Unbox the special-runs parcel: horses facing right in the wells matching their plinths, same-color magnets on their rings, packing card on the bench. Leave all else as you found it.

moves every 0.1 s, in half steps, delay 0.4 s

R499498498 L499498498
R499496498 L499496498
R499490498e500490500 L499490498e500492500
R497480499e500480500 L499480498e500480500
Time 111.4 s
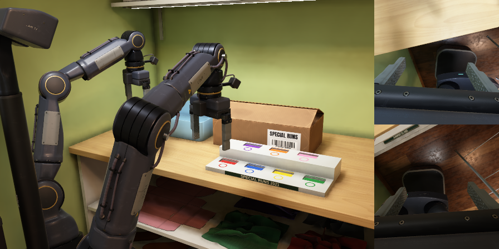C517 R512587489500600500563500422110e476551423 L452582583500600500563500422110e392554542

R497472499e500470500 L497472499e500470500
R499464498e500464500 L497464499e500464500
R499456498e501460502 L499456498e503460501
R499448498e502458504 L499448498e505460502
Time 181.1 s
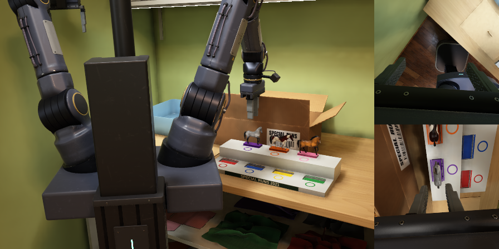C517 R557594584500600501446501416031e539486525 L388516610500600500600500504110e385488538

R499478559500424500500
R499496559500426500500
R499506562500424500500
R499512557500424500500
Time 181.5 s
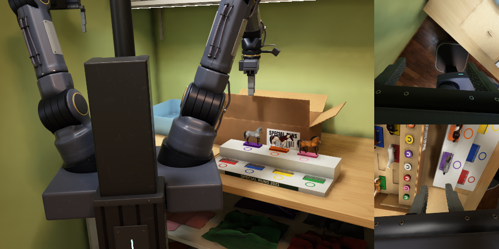C517 R557576593501600500481500402031e538486523 L388516610500600500600500504110e385488538

R499518557500424500500e515524555
R501526558500424500500
R502530560501424502500
R499534559503424501500
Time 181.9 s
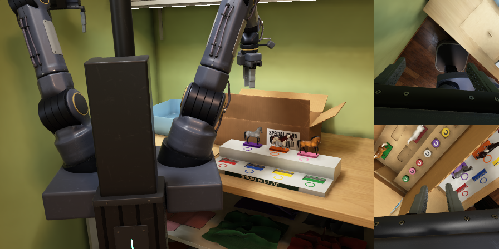C517 R556574608500600500543500410031e539489538 L388516610500600500600500504110e385488538

R499536557502424499500
R499538557502424499500
R499542559502426499500
R499544559500426500500
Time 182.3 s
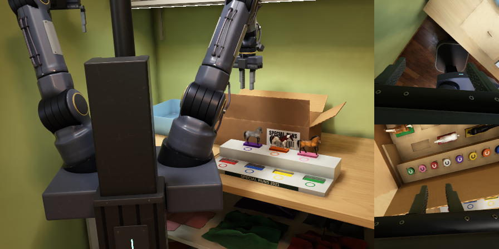C517 R557579619500600500581500441031e542494547 L388516610500600500600500504110e385488538

R499546559500424500500
R499546557502424499500
R499544557502426499500
R499546559500424500500
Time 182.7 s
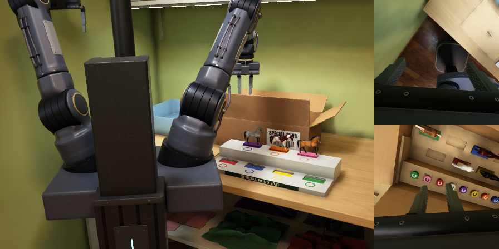C517 R556588632500600500600500493031e545502559 L388516610500600500600500504110e385488538

R500546556500426500500
R500544556503426501500
R499532541503444501500
R499514519502472499500
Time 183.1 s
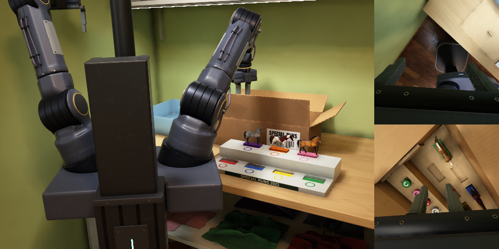C517 R556599647499600499585501553031e547519575 L388516610500600500600500504110e385488538

hold
hold
hold
R501526497500502500505
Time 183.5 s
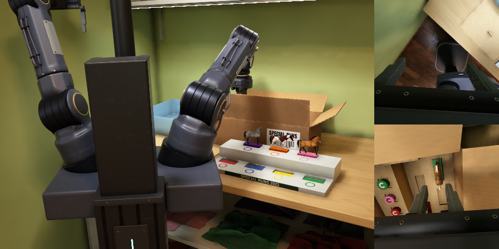C517 R556607657499600499554501584031e547529582 L388516610500600500600500504110e385488538

R500554496499502498500
R500570496
R499566498
R500556496
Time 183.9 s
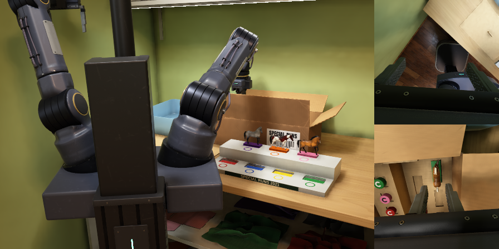C517 R556608658499600500551500586031e547530582 L388516610500600500600500504110e385488538

R500540496
R499518498
hold
R499498498
